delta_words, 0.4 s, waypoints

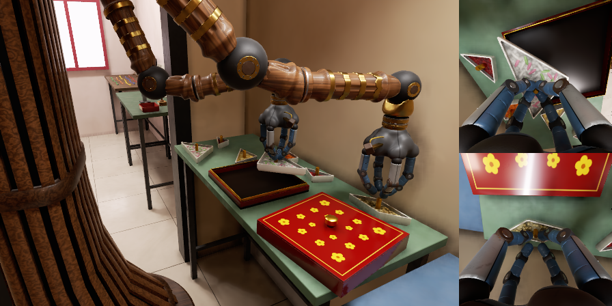R 427 397 746, 0 100 -1, 15 1 99, 22, tips 0 -21 179, 20 0 179, 0 21 179, -20 0 179. L 164 379 971, 0 100 1, -57 0 -82, 6, tips 0 12 179, 11 0 178, 0 -13 179, -14 0 179. Camera 476, 0 36 93, 100 0 0

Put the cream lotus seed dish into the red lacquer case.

R away 1 open 1t500499500i500500500m500500500r500500500 L down 9 tipnear 1 close 6t500475483i467500474m500537472r535501474
